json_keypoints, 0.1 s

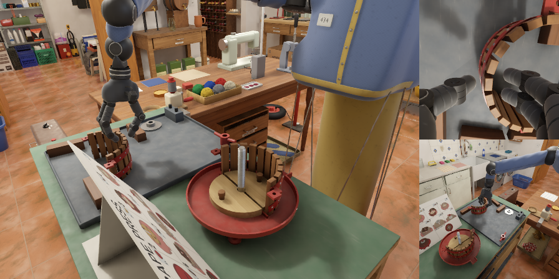R 888 -247 114, 17 0 -99, 99 3 17, 36, tips 0 -30 177, 15 28 178, -15 28 178. Base. Camera 1109 562 520, -50 -72 -49, -81 59 -4
{"arm": {"points": [867.8, -247.4, 232.4, 860.3, -248.1, 109.4, 915.0, -246.2, 118.6], "thumb": [0.0, -29.7, 176.9], "index": [15.2, 28.4, 178.1], "middle": [-15.2, 28.4, 178.3]}, "base": [0.0, 0.0, 0.000]}

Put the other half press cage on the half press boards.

{"arm": {"points": [867.2, -247.1, 223.6, 859.6, -247.7, 100.5, 915.0, -245.7, 110.0], "thumb": [0.0, -30.0, 177.0], "index": [15.2, 28.5, 178.0], "middle": [-15.2, 28.9, 178.2]}}
